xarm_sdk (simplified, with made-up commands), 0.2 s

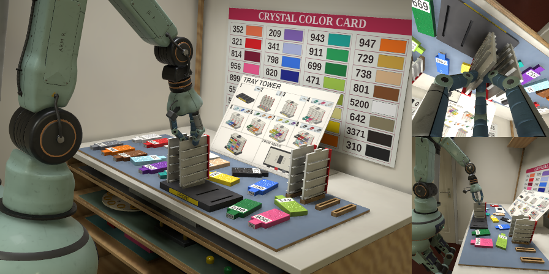R 385 6 159, 29 0 -96, -1 100 0, 0, tips 0 -12 145, 5 4 144, -5 4 145. Base. Camera -467 -1009 527, 64 72 -26, 76 -65 5
arm.set_servo_cartesian([385.1, 5.8, 159.0, -179.8, 16.7, -179.3])
arm.set_gripper_position(2)
arm.move_thumb(0.0, -11.9, 145.4)
arm.move_index(5.1, 3.8, 144.4)
arm.move_middle(-4.8, 3.7, 145.4)
base.move(0.0, 0.0, 0.0)

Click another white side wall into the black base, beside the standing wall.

arm.set_servo_cartesian([390.2, 5.6, 156.5, -179.9, 14.9, -179.3])
arm.set_gripper_position(195)
arm.move_thumb(0.0, 14.7, 127.2)
arm.move_index(-24.5, -14.0, 116.0)
arm.move_middle(25.7, -15.1, 115.0)
